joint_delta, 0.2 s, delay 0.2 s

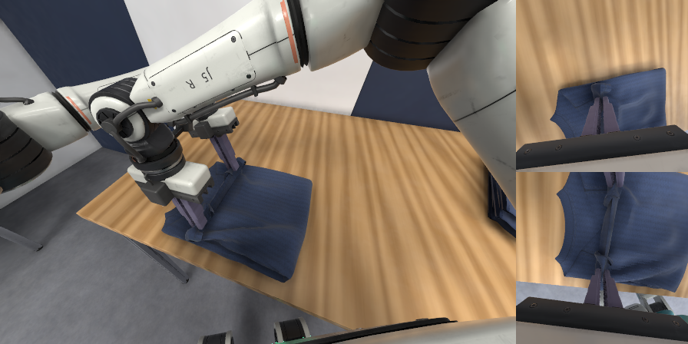R joints 123 -12 -115 83 -49 71 106, 364 96 55, -4 -7 -100, -45 -89 8, 8. L joints 94 13 -89 60 -71 87 20, 538 11 54, -14 -28 -95, -43 -85 31, 7. Torso joints 238. Base. Head -8 45. Camera 150 -11 409, 70 -10 -71, -14 -99 0

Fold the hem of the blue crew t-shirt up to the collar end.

R493500494504494488502498 L494501497503496493499499 B500500500
